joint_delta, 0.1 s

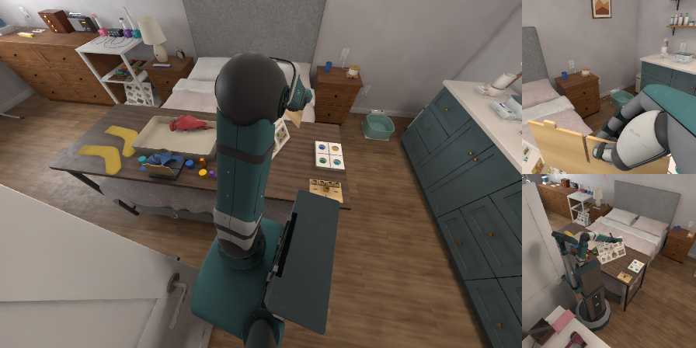R joints 93 12 115 -4 55, 67 -608 1201, 47 -51 -72, -69 -72 6, 0, tips 15 39 124, 20 54 125, 5 53 125. Torso joints 707. Base. Head -70 55. Camera -35 105 1648, 20 -54 -82, -94 -34 0

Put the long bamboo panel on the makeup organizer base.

R531562487444497501t500507498i500496498m500496498 B500500500 E500500
